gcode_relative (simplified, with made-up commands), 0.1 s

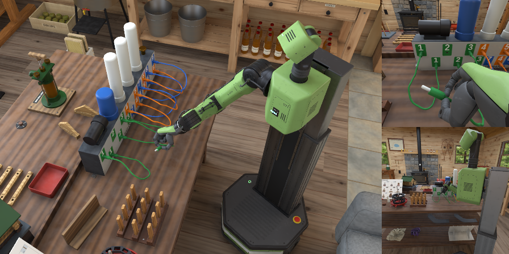R 474 -348 949, 47 14 -87, 16 -98 -7, 0, tips 18 37 106, 20 54 108, 6 45 63, -10 43 56. Base. Camera 1105 500 2345, -45 -46 -76, -72 69 0

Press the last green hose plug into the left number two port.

G91 G1 X3.1 Y-13.1 Z-1.3 A1.6 B0.1 C-5.6 S0.0
